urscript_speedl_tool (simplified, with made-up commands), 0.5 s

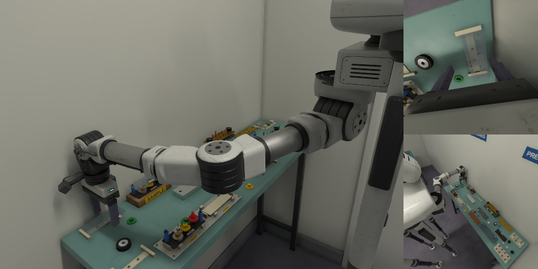R -303 512 652, -1 100 0, -78 -1 63, 83. Base. Camera 1347, -2 39 92, 100 5 0

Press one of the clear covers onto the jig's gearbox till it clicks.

speedl(in_tool([0.000, -0.001, 0.024, 0.00, 0.00, 0.00]), a=5)
rq_move(156)
set_base([0.000, 0.000, 0.000])
